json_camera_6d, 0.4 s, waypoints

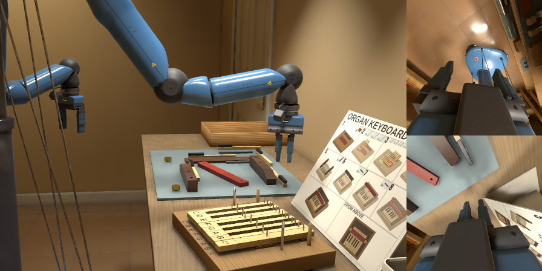R 227 61 1268, -2 98 21, 98 7 -21, 20. L -498 -30 1703, -2 98 21, 82 14 -56, 94. Base. Camera 1300, 2 -98 -21
{"right": {"position": [0.227, 0.061, 1.268], "rotation": [0.218, -0.198, 0.956, 0.976, 0.068, -0.209], "gripper": 0.020}, "left": {"position": [-0.498, -0.030, 1.703], "rotation": [0.575, -0.163, 0.802, 0.818, 0.140, -0.558], "gripper": 0.094}, "base": [0.000, 0.000, 0.000]}

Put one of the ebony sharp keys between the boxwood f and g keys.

{"right": {"position": [0.247, 0.060, 1.370], "rotation": [-0.065, -0.212, 0.975, 0.998, 0.008, 0.068], "gripper": 0.020}, "left": {"position": [-0.498, -0.030, 1.703], "rotation": [0.575, -0.163, 0.802, 0.818, 0.139, -0.558], "gripper": 0.094}, "base": [0.000, 0.000, 0.000]}
